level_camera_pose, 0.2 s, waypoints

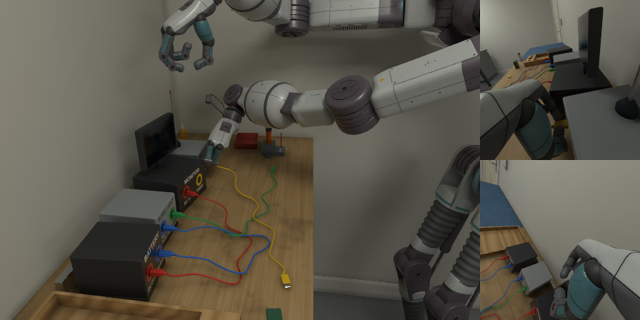R -127 184 887, 1 100 0, -93 1 -37, 11, tips 24 36 134, 26 80 135, 9 54 92. L -125 544 1100, -39 92 -4, 5 7 100, 3, tips 23 -40 134, 27 -72 136, 9 -56 78. Base. Camera 594, -1 43 90, 100 3 0
R468546472501600500407501463011t500500500i500500500m500500500 L469636525461592496505507600003t500500500i500500500m500500500 B500500500

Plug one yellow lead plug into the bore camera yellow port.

L469636525461592496505507600000t500499499i500502499
